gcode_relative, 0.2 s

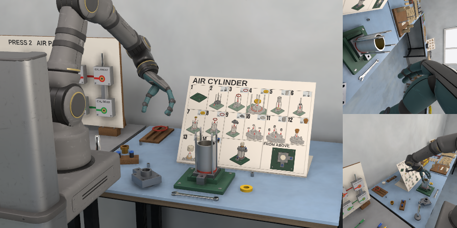R 332 -145 1023, -52 6 -85, -11 -99 0, 66, tips 12 0 105, 18 79 105, 3 79 105. Base. Camera -976 -688 1414, 90 34 -27, 35 -94 -2

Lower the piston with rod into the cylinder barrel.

G91 G1 X-5.9 Y19.6 Z-1.3 A1.1 B4.6 C-13.9 S66.5
